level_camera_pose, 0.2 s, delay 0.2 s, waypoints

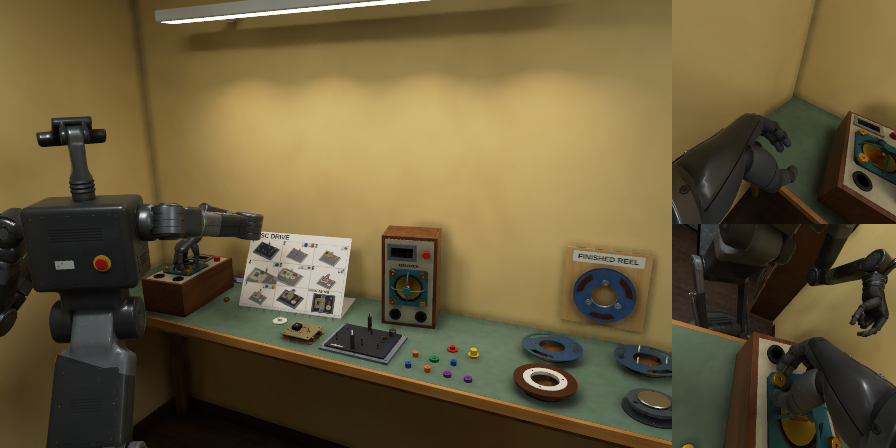R -583 678 1887, -1 100 1, -76 0 -65, 27, tips 14 26 124, 24 68 125, 6 68 125, -10 41 65, -22 39 59. L -886 615 1845, 64 71 30, 42 0 -91, 29, tips 15 -25 124, 24 -68 125, 6 -69 126, -10 -40 66, -21 -39 60. Base. Camera 836, -1 26 96, 100 2 0
R354669722499600501424500435027t500500500i500500500m500500500r500500500l500500500 L278654711564571530542500409029t500500500i500500500m500500500r500500500l500500500 B500500500

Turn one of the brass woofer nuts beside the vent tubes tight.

R354670722500600501456501410018t501504500i500496500m500495500 Lt500501500r500500499
